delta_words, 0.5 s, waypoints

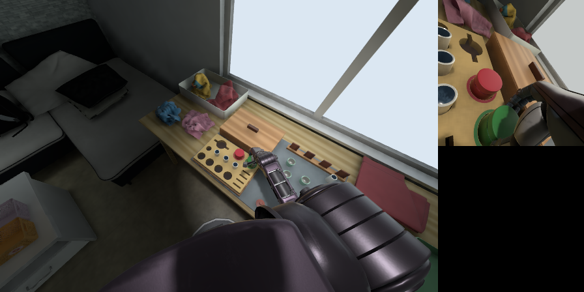R 174 687 356, 2 100 2, -1 -2 100, 45, tips 14 5 104, 20 63 105, 5 63 105, -9 36 47, -18 35 43. Base. Head -21 57. Camera 1510, 0 84 54, 100 0 0

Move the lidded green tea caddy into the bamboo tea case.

R down 8 tipaway 0 close 14t501519498i499489498m500491498r500500500l500500500 B500500500 E501500
